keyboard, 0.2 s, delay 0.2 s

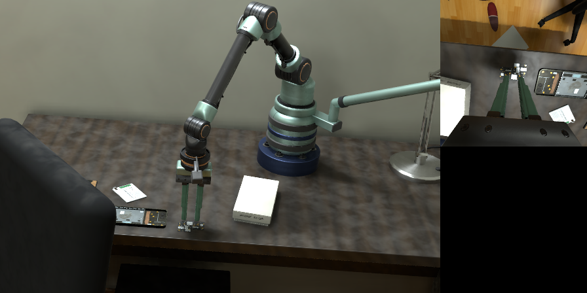R 8 964 1483, 0 100 0, -100 0 1, 20. Camera 990, 4 46 89, 100 -8 0

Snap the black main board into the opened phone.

> a1 f5 w1 e1
